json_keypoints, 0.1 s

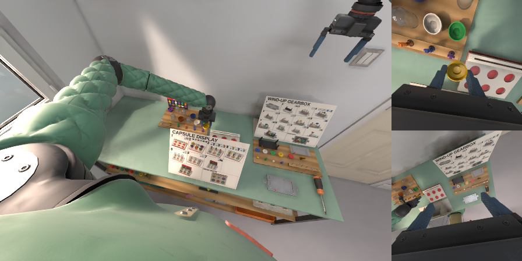R 851 -253 594, 0 0 -100, 0 -100 0, 110. L 723 189 107, 0 0 -100, 17 -99 0, 46. Base. Head 22 52. Camera 137 28 837, 56 23 -79, 37 -93 0
{"right": {"points": [851.3, -253.2, 714.0, 851.1, -188.3, 593.9, 851.1, -318.3, 594.1]}, "left": {"points": [723.1, 189.4, 227.0, 728.4, 157.2, 107.0, 717.4, 221.8, 107.0]}, "base": [0.0, 0.0, 0.000], "head": [0.384, 0.906]}

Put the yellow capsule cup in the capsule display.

{"right": {"points": [851.3, -254.2, 713.8, 851.3, -189.3, 593.8, 851.2, -319.3, 593.9]}, "left": {"points": [715.1, 145.3, 209.5, 719.9, 117.5, 89.5, 710.6, 172.5, 89.4]}}
